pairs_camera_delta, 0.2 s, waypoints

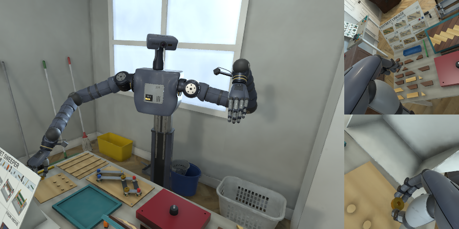R -668 318 1031, -7 95 30, -38 26 -89, 18, tips 15 29 124, 24 63 126, 7 61 125, -10 41 57, -22 41 52. L 249 4 853, -6 95 30, 27 -28 92, 96, tips 15 12 123, 21 -106 124, 4 -106 125, -13 -107 122, -28 -104 102. Base. Camera 718, 6 -95 -30

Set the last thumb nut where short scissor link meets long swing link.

R: position x=+49 y=-5 z=+16 rotation rx=+0.5 ry=-7.6 rz=-2.7 grip=-15 thumb thumb_x=+3 thumb_y=+14 thumb_z=-4 index index_x=-1 index_y=-8 index_z=-2 middle middle_x=+0 middle_y=-4 middle_z=-2 ring ring_x=+0 ring_y=+0 ring_z=+0 little little_x=+0 little_y=+1 little_z=-1 | L: position x=+0 y=+0 z=+0 | base forward=+0 left=+0 turn_left=+0.0
